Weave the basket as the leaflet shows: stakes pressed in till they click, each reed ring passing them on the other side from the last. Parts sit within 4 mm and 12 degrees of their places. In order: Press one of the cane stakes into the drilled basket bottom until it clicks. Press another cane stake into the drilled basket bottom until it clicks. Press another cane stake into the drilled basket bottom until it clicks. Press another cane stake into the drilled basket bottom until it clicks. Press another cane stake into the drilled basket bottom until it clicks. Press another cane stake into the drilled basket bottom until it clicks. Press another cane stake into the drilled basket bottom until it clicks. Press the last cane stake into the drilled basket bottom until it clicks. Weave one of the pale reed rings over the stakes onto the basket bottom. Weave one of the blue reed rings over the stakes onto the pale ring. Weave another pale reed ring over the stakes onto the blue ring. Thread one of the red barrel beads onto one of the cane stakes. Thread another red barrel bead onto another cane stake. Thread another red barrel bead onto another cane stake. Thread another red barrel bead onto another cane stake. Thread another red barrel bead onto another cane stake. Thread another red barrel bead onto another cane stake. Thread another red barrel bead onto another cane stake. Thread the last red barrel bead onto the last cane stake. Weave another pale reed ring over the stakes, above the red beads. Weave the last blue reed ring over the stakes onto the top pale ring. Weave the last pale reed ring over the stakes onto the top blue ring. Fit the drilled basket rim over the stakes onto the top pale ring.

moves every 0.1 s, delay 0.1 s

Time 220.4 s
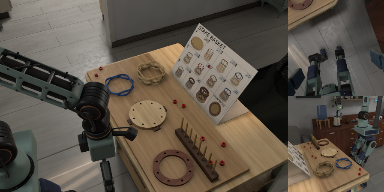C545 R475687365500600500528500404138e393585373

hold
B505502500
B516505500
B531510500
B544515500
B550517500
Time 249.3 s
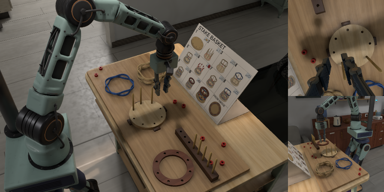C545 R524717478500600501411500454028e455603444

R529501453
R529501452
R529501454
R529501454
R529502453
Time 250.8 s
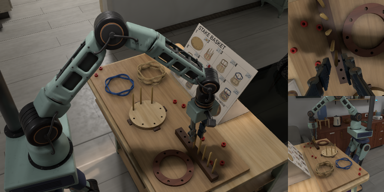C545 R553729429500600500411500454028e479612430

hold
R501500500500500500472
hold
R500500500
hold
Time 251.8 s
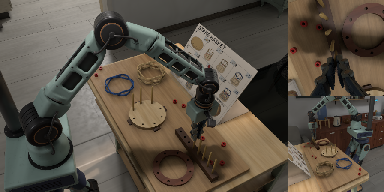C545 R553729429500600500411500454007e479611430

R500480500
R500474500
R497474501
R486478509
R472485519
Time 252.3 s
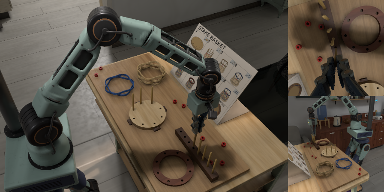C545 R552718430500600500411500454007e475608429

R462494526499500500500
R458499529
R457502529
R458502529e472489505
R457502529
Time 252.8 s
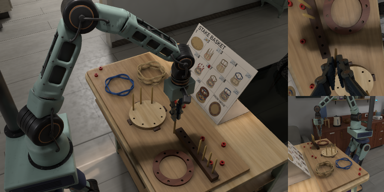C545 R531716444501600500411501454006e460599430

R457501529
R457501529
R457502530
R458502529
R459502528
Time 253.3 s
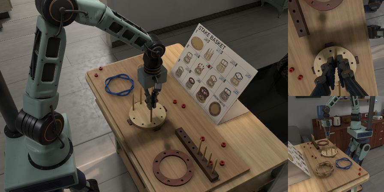C545 R508717461501600500411501454007e445594431

R466504523500500501500
R473507518
R482509513
R490510507
R495507503
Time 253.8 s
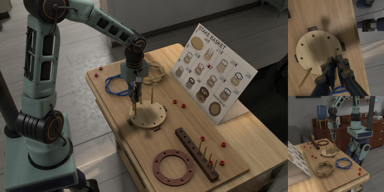C545 R494720471500600500411500454007e439592432

hold
hold
hold
R499506501
R498511503
R498510502
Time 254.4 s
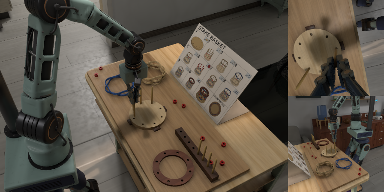C545 R493722471500600500411500454007e439593433

R500506501
R500506500
R500509500
R500516500
R500520500
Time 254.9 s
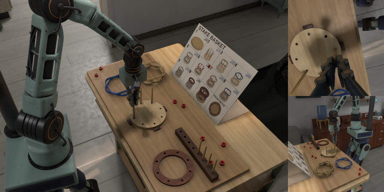C545 R492727472500600500411500454007e441595436

R500514500
hold
R500505500
R500501500
hold
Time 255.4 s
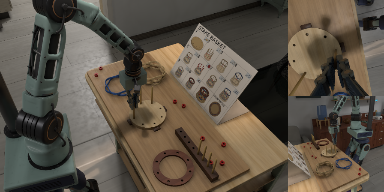C545 R492730472500600500411500454007e442596438

hold
R500500500
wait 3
R500500500500500500521
hold
hold
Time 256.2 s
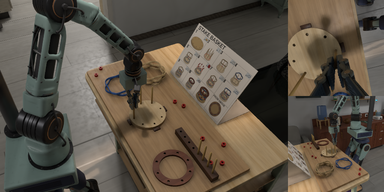C545 R492730472500600500411500454010e442596438

hold
hold
hold
R500493500
R500485500
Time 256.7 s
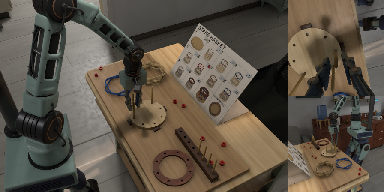C545 R492730472500600500411500454028e442596438

R500476500
R503471497
R515475488
R529484478
R538493472
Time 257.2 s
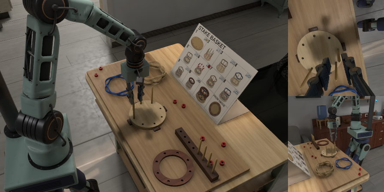C545 R496718469500600501411501454028e439592431

R540499470
R540501470
R540502470
R540501470
R540501470
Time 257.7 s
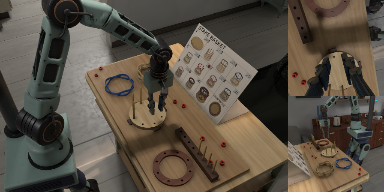C545 R518717452499600500411500454028e449594430

R540501470
R541501469
R541501469
R540501470
R539501471500500499500
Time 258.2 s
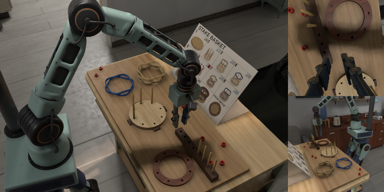C545 R539717436499600500411499454028e463601430

R538503471
R533507474
R526512480
R515518490
R505522497
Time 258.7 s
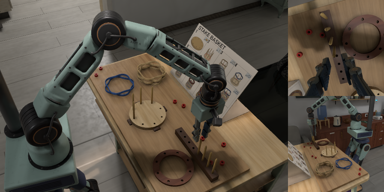C545 R556721422499600500411499454028e478609427

R500519500
R500513500
R500507500
hold
hold
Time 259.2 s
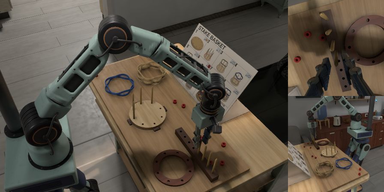C545 R557729422500600500411500454028e482613427

hold
R500500500500500500472
hold
hold
hold
hold
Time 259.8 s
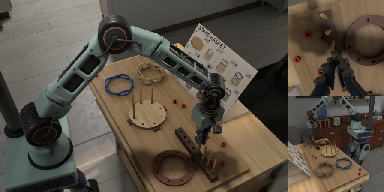C545 R557729422500600500411500454008e482613427

hold
hold
hold
R500490500
R500480500
R500473500
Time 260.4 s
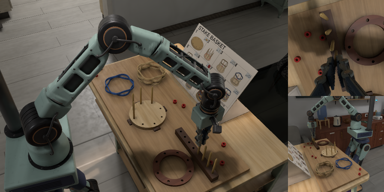C545 R557727422500600500411500454007e481612427

R498473502
R492479515
R484486529
R478494540
R476499544
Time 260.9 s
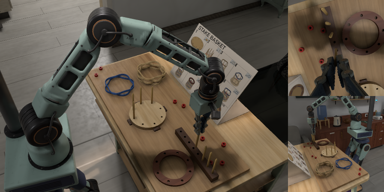C545 R554715428500600500411500454007e474607428

R476502546
R476502545
R475502546e483499518
R475502546
R475501546
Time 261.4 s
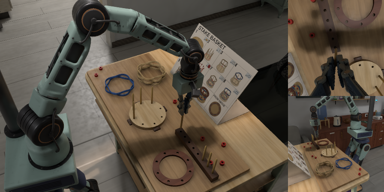C545 R541716453500600500411500454007e464604437

R476501544
R476502545
R476503544
R480504537
R484506528
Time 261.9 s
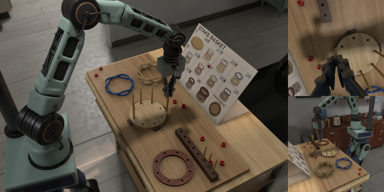C545 R528717478501600500411500454007e457605445

R490509519501500501500
R494511512
hold
R499502501
hold
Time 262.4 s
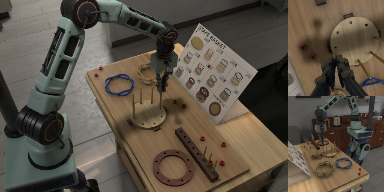C545 R523721487500600500411500454007e456608449

hold
R501504500
R501508500
R501508500
R500506500
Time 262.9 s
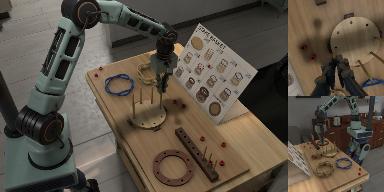C545 R523723487500600500411500454007e456608450

R500507500
R500510500
R500516500
R500519500
R500514500
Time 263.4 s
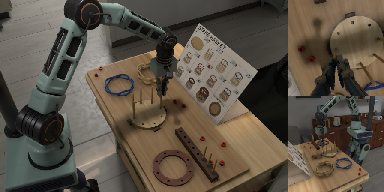C545 R523728487500600500411500454007e458610451

R500513500499500500500
R500508500
R499503500
hold
R500502500
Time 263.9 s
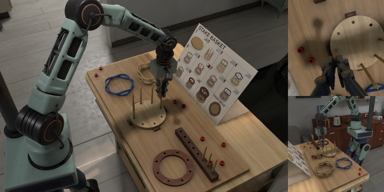C545 R523729487500600500411500454007e458611452

hold
hold
R500500500
hold
hold
hold
R500500500500500500521
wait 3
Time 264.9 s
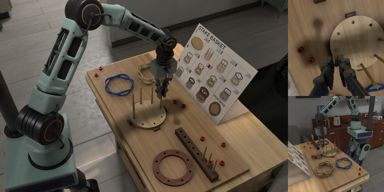C545 R523729487500600500411500454017e458611452

hold
hold
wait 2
R500482500
R501466497
R509467484
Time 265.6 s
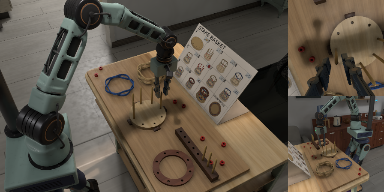C545 R523724487500600500411500454028e457610451

R517482468
R523493459
R523498457
R523501456
R524502456
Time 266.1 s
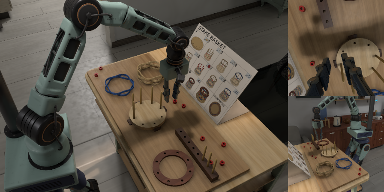C545 R533717468500600500411500454028e459605442

R524501457
R524501456
R524501455500500499500
R524501456
R524500456
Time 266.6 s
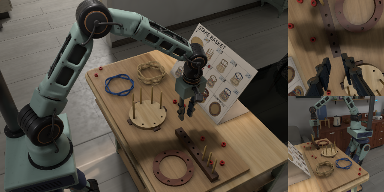C545 R545717444500600500411500454028e468605434

R524501456
R523501457
R522502457
R520506463
R516512472
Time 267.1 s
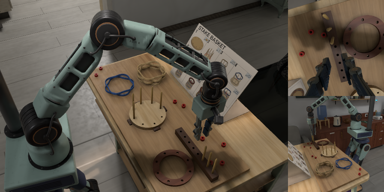C545 R557718421500600500411500454028e478609426

R509519485
R502523495
R500519500
R500513501
R500506500
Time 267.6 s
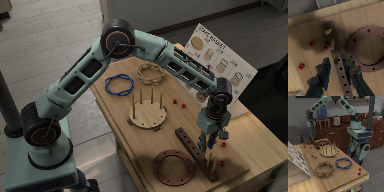C545 R561728415500600500411500454028e484614424

hold
R500500500
hold
R500500500500500500472
R500500500
hold
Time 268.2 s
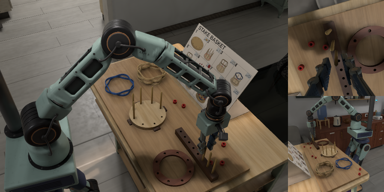C545 R561729415500600500411500454026e485614424

hold
hold
hold
hold
hold
R500490500
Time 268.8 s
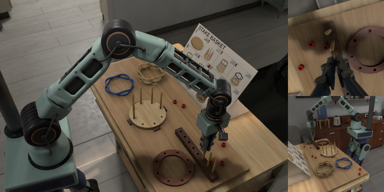C545 R561729415500600500411500454007e485614424

R500480500
R499473500
R498473502
R487479511
R473486521
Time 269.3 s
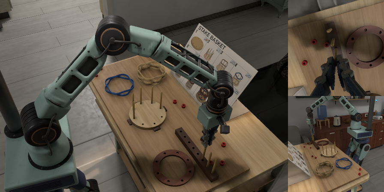C545 R560719415500600500411500454007e481610423

R464493529
R460499532
R460502533
R459502534e471487509
R459501533
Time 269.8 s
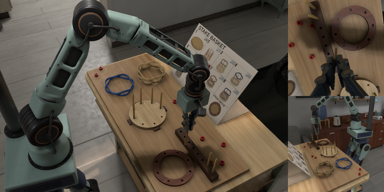C545 R542715431501600500411501454007e465601427

R459502533
R458502533
R459502533
R460501532
R461502532
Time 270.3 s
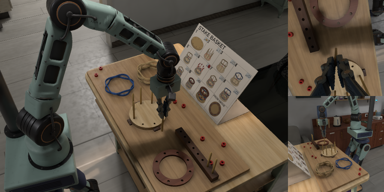C545 R520716449501600500411501454007e451595429

R465504527
R473506522
R483509514500500501500
R491510508
R495508504
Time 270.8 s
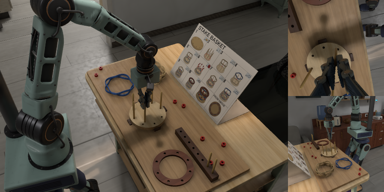C545 R504719462501600500411501454007e443593430

hold
hold
hold
R500503501
R499507502
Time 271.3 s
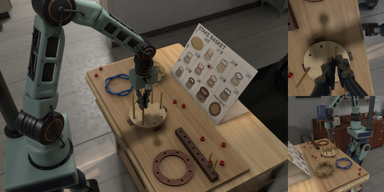C545 R502721463500600500411500454007e444593431

R499508502
R500506501
R500506500
R500508500
R500513500
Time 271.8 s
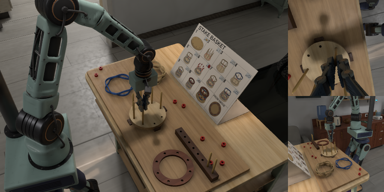C545 R502725464500600500411500454007e445595433

R500515500
R500510500
hold
R500504500
R500501500
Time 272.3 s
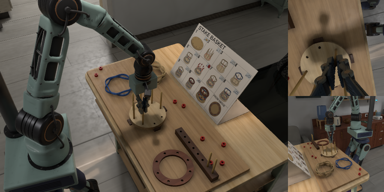C545 R502728463500600500411500454007e447596435

hold
hold
R500500500500500500521
hold
hold
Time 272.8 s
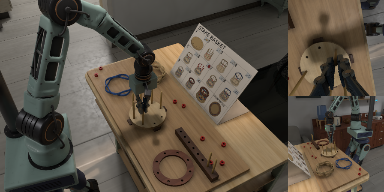C545 R502728463500600500411500454014e446596435

hold
hold
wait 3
R500484500
R503469498
R514470487
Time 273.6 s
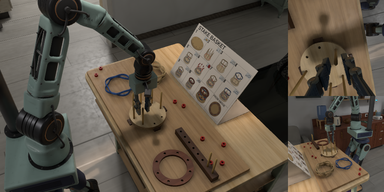C545 R502726464500600500411500454028e445595433

R528482476
R537493469
R538499466
R539501466
R538501467
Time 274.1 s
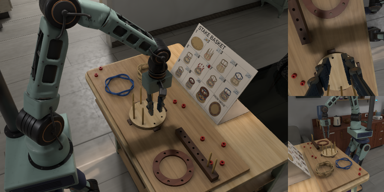C545 R516717451500600500411500454028e449594428

R538501466
R539501466
R539501467
R539501466
R538501466
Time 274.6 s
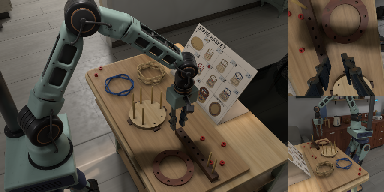C545 R537717432499600500411499454028e463600427

R537501467
R538502467
R538503467
R532507472
R525512478
